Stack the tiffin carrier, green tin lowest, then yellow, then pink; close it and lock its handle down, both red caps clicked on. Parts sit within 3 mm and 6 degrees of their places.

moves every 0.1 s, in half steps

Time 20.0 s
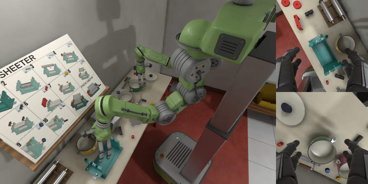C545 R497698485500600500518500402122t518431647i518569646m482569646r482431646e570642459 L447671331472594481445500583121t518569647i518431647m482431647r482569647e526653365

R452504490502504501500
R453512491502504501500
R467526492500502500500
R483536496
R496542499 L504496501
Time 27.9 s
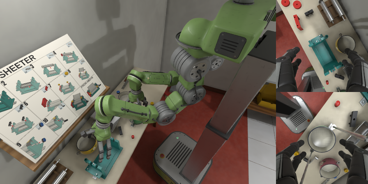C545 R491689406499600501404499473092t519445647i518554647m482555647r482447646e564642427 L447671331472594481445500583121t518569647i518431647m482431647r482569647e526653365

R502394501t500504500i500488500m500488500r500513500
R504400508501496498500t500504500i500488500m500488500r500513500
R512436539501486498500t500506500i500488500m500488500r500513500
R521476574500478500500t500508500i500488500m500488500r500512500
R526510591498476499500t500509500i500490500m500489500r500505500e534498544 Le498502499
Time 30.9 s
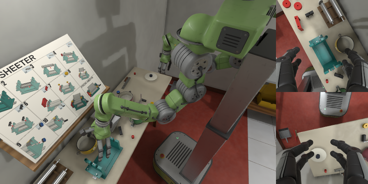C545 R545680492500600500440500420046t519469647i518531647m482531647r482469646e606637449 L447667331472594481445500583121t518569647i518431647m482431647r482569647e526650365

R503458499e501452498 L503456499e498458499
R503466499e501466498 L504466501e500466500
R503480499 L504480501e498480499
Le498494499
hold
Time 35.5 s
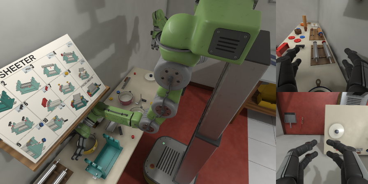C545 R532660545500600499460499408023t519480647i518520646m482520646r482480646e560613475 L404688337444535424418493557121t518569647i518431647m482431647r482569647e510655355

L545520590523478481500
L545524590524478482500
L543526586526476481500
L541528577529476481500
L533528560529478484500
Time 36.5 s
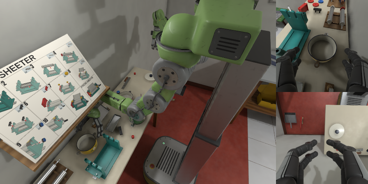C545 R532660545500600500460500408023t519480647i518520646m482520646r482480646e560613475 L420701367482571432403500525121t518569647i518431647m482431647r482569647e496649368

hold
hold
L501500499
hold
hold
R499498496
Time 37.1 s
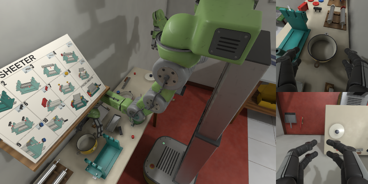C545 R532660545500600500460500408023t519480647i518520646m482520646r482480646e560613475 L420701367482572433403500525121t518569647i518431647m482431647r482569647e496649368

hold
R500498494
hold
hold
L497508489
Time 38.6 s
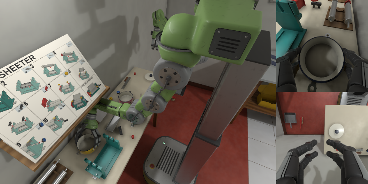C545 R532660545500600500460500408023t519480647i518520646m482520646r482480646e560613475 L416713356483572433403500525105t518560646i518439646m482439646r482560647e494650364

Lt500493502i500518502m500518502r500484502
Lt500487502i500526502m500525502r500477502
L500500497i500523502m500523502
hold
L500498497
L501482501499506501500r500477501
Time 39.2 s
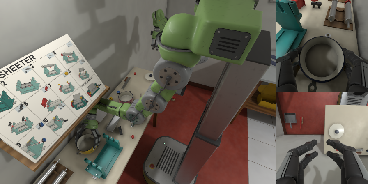C545 R532660545500600500460500408023t519480647i518520646m482520646r482480646e560613475 L416713356483572433403500525103t519560647i518440647m482441647r482559647e495650364

L505462509497514506500i500523501
L509446527496522510500
L514440544494528511500
L517440561493530513500
L518444574494532514500
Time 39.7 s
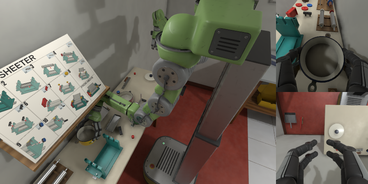C545 R532660545500600500460500408023t519480647i518520646m482520646r482480646e560613474 L418699366462567436411494546103t519560647i518440647m482441647r482559647e506653363

L518448582495532515500
L519452587497532514500
L522456590497534514500
L526456591497534514500
L532462591500534511500
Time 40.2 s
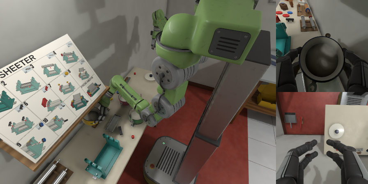C545 R531660545500600500460500408023t519480647i518520646m482520646r482480646e560613475 L423687388437558448429485569103t519560647i518440647m482441647r482559647e514654363

L535468591501534510500
L542476593501532507500
L549482592503532506500
L559496585503530500500
L570510577503526494500
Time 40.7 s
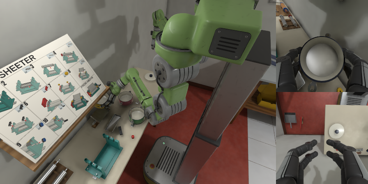C545 R532660545500600500460500408023t519480647i518520646m482520646r482480646e560613475 L436680417420554473457480588103t519560647i518440647m482441647r482559647e519654364

L575516573502524490500
L578520570502524490500
L578520570502522490500
L578520570500522489500
L578520570499522490500
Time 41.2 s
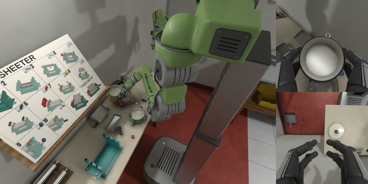C545 R532660545500600500460500408023t519480647i518520646m482520646r482480646e560613475 L457685438421560491476483596103t519560647i518440647m482441647r482559647e522653368

L579520568499522490500
L579520568499522490500
L578522570496520490500
L578526570493520490500
L576528568492522491500
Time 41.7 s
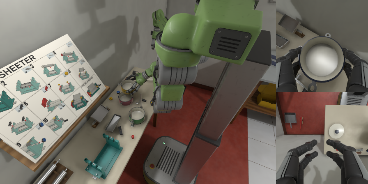C545 R532660545500600500460500408023t519480647i518520646m482520646r482480646e560613474 L478691459425566504494488599103t519560647i518440647m482441647r482559647e526650379

L575534567492522491500
L572538567490522493500
L566548561489522494500
L557556551489522494500
L536556529492516494500
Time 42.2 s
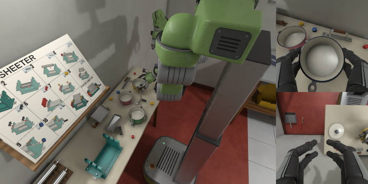C545 R532660545500600500460500408023t519480647i518520646m482520646r482480646e560613474 L497704476430571511514498599103t519560647i518440647m482441647r482559647e532644394

L515550510496510496500
L503538500
L500524497t500491502i500517502m500517502r500482502
L500512497t500497501i500506501m500506501r500494501
Lt500501500i500499500m500499500r500501500
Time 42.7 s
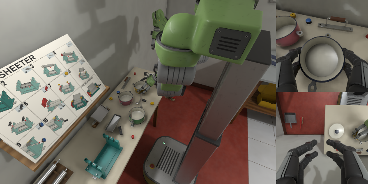C545 R531660545500600500460500408023t519480647i518520646m482520646r482480646e560613474 L499713478432572513519500598104t519560648i518440647m482440647r482559647e533641398

Lt500501500i500499500m500499500
Lt500502500i500499500m500499500r500502500
L499500496t500502500i500498500m500498500r500502500
Lt500505500i500496500m500496500r500505500
Li500496500m500495500
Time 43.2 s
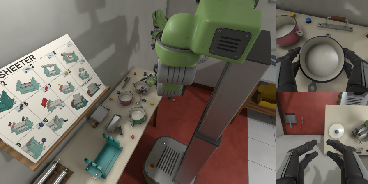C545 R532660545500600500460500408023t519480647i518520646m482520646r482480646e560613474 L499713478432572513519500598110t519563647i518437647m482438647r482562647e532641398

Lm500497500
hold
Lt500500499r500501500
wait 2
Li500499500
Lm500500499
L499498496
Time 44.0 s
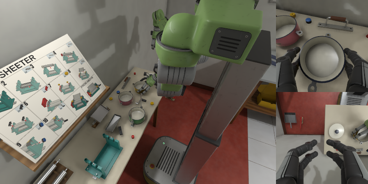C545 R532660545500600500460500408023t519480647i518520646m482520646r482480646e560613474 L499713478432572513519500598118t519567646i518433647m482434647r482567647e532641398

L497498494
Lm500499500
hold
hold
L502478496
L500456497t500502500i500499499m500498500r500502499
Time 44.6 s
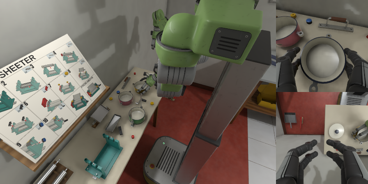C545 R532660545500600500460500408023t519480647i518520646m482520646r482480646e560613474 L499711478432572513519500598118t519567646i518432647m482433646r482567647e532642396

L500436497499498496500
L497426497499496490500i500499500r500502500
L490442498499490482500i500499500
L484468501498486474500
L484488504496484470500
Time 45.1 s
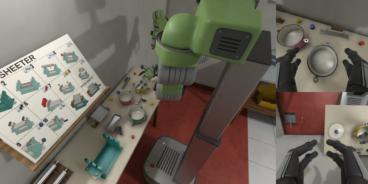C545 R532660545500600500460500408023t519480647i518520646m482520646r482480646e560613474 L497697478442581508513499599122t519569646i518431647m482431646r482570647e529642396

L483500502498484469500r500499500
L487504501499482470500
L493500498499482470500
L499496496499480470500
L502494496502480470500
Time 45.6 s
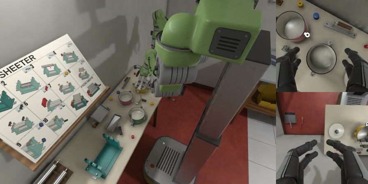C545 R532660545500600500460500408023t519480647i518520646m482520646r482480646e560613474 L495698478467594499495499600122t519569646i518431647m482431646r482569647e522637402

L504492496502480470500
L504492496502482470500
L506492497504484472500
L506494497505484473500
L506504497505488479500
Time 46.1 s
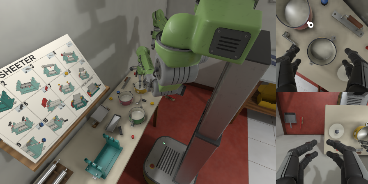C545 R532660545500600500460500408023t519480647i518520646m482520646r482480646e560613474 L497697478491600498480500598122t519569646i518431647m482431646r482569647e516635403

L502512496503492486500
L502508496502496493500
hold
hold
R500506492500494500500 L503516497
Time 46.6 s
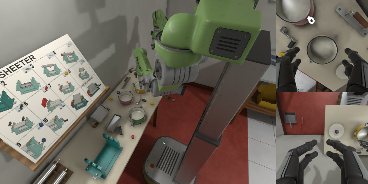C545 R532660545500600500460500408023t519480647i518520646m482520646r482480646e560613474 L498698478500600500474500597122t519569646i518431647m482431646r482569647e514636403

R496516484500488500500 L503534497
R489536471500480500500 L503544497
R484556457500474500500 L501546499t500497500i500503500m500503500r500498500
R481568449500472500500 L500542497t500491500i500509500m500509500r500492500
R482572446500470500500 L500534497t500488500i500512500m500512500r500489500
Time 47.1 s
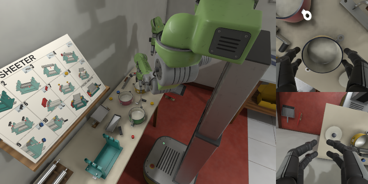C545 R528672537500600500479500402023t519480647i518520646m482520646r482480646e561620467 L498710478500600499474501597115t519566647i518435647m482434647r482566647e514636404

R482572446501468501500 L500518497t500490500i500512500m500512500r500489500
R481570449501468501500 Lt500493500i500505500m500505500r500496500
R484566452500468500500 Lt500504501i500505501m500505501r500496501
R486564456500468500500 Lt500497502i500514502m500514502r500486502
R487564463501470501500 Lt500490502i500523501m500524501r500477501
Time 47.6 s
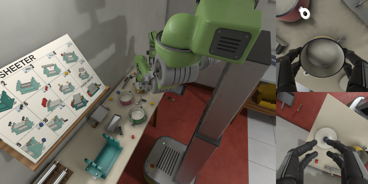C545 R523692524500600500509500400023t519480647i518520646m482520646r482480646e563630457 L498712478500600500474500597102t519561647i518443647m482442647r482560647e514636404

R489564471501474501500 Lt500486502i500524501m500525501r500474501
R496554482500482500500 Lr500474501
R499538490500490500500 L500496497
R499518496 L500480497501496499500r500474501
L499460496501492499500
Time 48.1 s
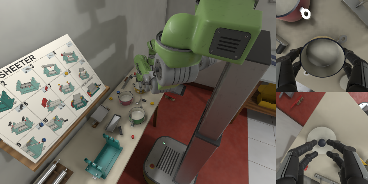C545 R522704519500600500524500403023t519480647i518520646m482520646r482480646e563634455 L498712478500600500474501597099t519560648i518444647m482443647r482559647e514636404

L492440488504482499500
L484432480506472497500
L477442473506468494500
L471458470506466494500
L467468462506466497500
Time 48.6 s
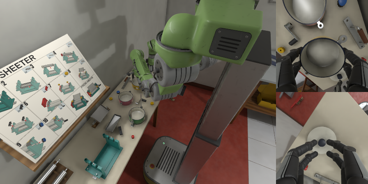C545 R522704519500600500524500403023t519480647i518520646m482520646r482480646e563634455 L493696473503600506450497587099t519560648i518444647m482443647r482559647e513640396

L462468454506466497500
L456468440507466496500
L454468428509466497500
L455470421507466499500
L457470420507466499500
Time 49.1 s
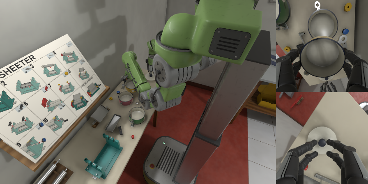C545 R522704520500600500524500403023t519480647i518520646m482520646r482480646e563634455 L481688457502599514425492565099t519560648i518444647m482443647r482559647e511647380

L459470420507466499500
L465470420508466500500
L471470420511466500500
L475470419511468500500
L486466419510468502500
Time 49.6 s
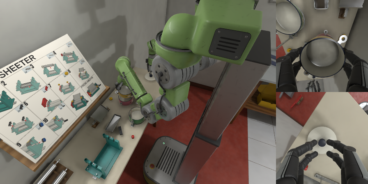C545 R522704520500600500524500403023t519480647i518520646m482520646r482480646e563634455 L472680436496597524408487537099t519560648i518444647m482443647r482559647e515651364

L498464422506466503500
L514462428500466500500
L530462436493466498500
L541464444486468494500
L549464450483470491500
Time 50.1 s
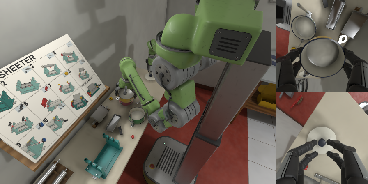C545 R522704519500600500524500403023t519480647i518520646m482520646r482480646e563634455 L476669417490597521401488506099t519560648i518444647m482444647r482559647e523649352

L552466456482470490500
L550472460483470488500
L545480463483472488500
L536486471486476488500
L522496482490482490500
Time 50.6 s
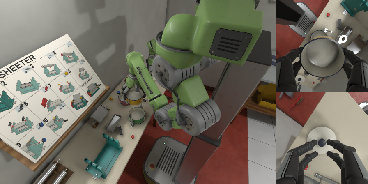C545 R522704519500600500524500403023t519480647i518520646m482520646r482480646e563634455 L489663406496600504402497480099t519560648i518444647m482443647r482559647e529632345

L510504490493486493500
L504504496
hold
hold
R503498497
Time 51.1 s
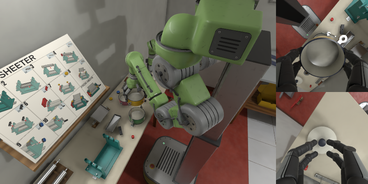C545 R522704520500600500524500403023t519480647i518520646m482520646r482480646e563634455 L490664405500600500403500474099t519560648i518444647m482444647r482559647e529630344

hold
hold
L501500499
hold
L501500499
hold
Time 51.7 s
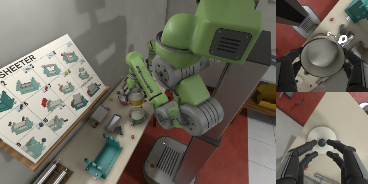C545 R522704520500600500524500403023t519480647i518520646m482520646r482480646e563634455 L490664405500600500403500474099t519560648i518444647m482444647r482559647e529630344

hold
L504516499499500499500e501504499
Re500500500 L506534500499498499500e502514496
L504540499
L503538497e504518493
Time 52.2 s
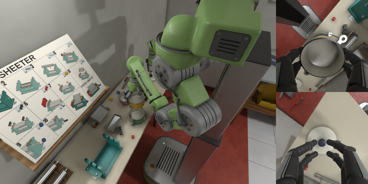C545 R522704520500600500524500403023t519480647i518520646m482520646r482480646e563634455 L491671406500600500404500473099t519560648i518444647m482444647r482559647e529633344

L501532499
L501528499t499488501i501523500m501523500r501473501
L501534499
L502546496
L500558497
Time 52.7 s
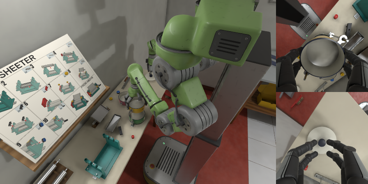C545 R522704519500600500524500403023t519480647i518520646m482520646r482480646e563634455 L491683405500600500404500473099t519560648i518444647m482443647r482559647e530638342

L501566499
L501568499
L503562497
L500544497
L500528497t500491501i501517501m501517501r501480502
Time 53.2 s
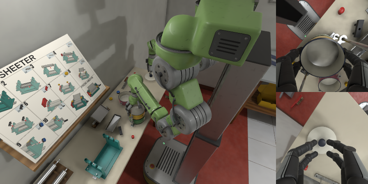C545 R522704520500600500524500403023t519480647i518520646m482520646r482480646e563634455 L491699405500600500404500473099t519560647i518444647m482443647r482559647e531646341

Lt500497501i500506501m500506501r500493501
L501502499t500501500i500499500m500499500r500501500
Lt500501500i500499500m500499500r500501500
Lt500502500i500498500m500498500r500502500
Lt500502500i500498500m500498500r500502500
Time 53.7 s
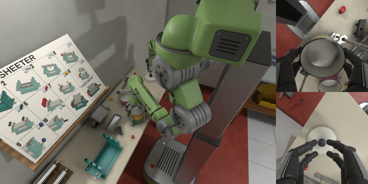C545 R522704520500600500524500403023t519480647i518520646m482520646r482480646e563634455 L491700405500600500404500473105t519562647i518441647m482441647r482562647e531646341

Lt500505500i500493500m500493500r500505500
Lt500505500i500492500m500493500r500505500
hold
Lt500501500r500501500
Lm500499500
Lt500499499
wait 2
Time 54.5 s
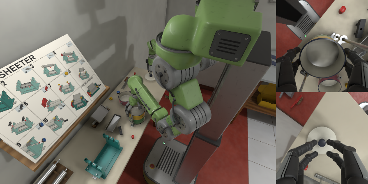C545 R522704520500600500524500403023t519480647i518520646m482520646r482480646e563634455 L491700405500600500404500473118t519567647i518433647m482433647r482567647e531646340

L501478499
L501454499t500502500i500498500m500498500r500502500
L501430499
L503412497
L501400499
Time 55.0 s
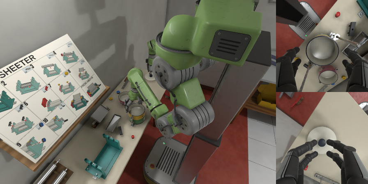C545 R522704519500600500524500403023t519480647i518520646m482520646r482480646e563634455 L491685405500600500404500473122t519569646i518431647m482431647r482569646e530642342

L501404507
L506454538499504499500e479464531
L511510570499506499500e472490546
L508546584500506500500
L499560586
